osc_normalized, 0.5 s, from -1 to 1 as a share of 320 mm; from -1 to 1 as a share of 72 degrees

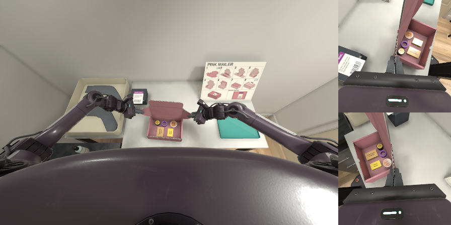R 450 -132 165, 27 58 -77, 90 -44 -1, 2. L 477 174 165, 17 -62 -77, -96 -27 1, 2. Base. Head 0 63. Camera 124 -1 856, 45 0 -89, 0 -100 0

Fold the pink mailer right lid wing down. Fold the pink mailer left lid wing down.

[-0.090, 0.092, -0.001, 0.011, -0.049, -0.568, 1.00, -0.108, -0.072, -0.002, -0.021, -0.048, 0.566, 1.00, 0.000, 0.000, 0.000, 0.000, 0.000]
